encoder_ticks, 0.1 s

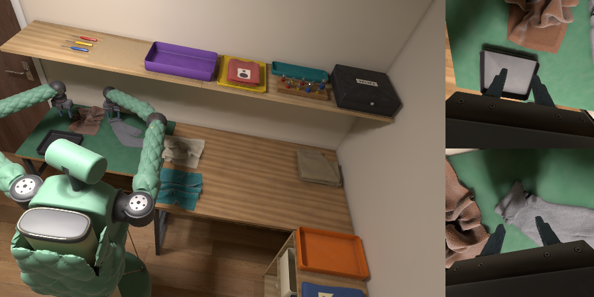R joints 95 -2 -108 57 104 -78 52, 925 199 70, 0 0 -100, 6 -100 0, 60. L joints 98 65 -93 106 94 -93 40, 745 426 192, 0 0 -100, -1 -100 0, 48. Torso joints 573. Base. Camera -589 -500 1547, 68 -5 -73, 9 -99 15
3132,2029,824,2691,3232,1164,2644,60,3163,2787,993,3251,3114,989,2503,48,573,0,0,2048

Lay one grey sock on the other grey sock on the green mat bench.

3140,2032,821,2696,3241,1162,2752,60,3164,2787,993,3251,3115,988,2503,48,572,0,0,2048
